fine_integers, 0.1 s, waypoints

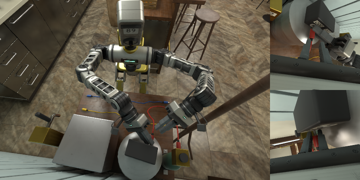R 628 141 289, 60 63 -50, -9 -56 -82, 16. L 577 181 321, 48 -68 -56, -20 -71 68, 24. Base. Camera 711 83 838, -51 -3 -86, -9 100 1
62770,14069,28912,-21099,4671,-6510,1605,57742,18136,32070,22519,116,6859,2400,0,0,0

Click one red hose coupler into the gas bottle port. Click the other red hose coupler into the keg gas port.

62831,14016,28869,-21114,4662,-6383,0,57094,17029,29669,22368,-89,6367,2400,0,2,1
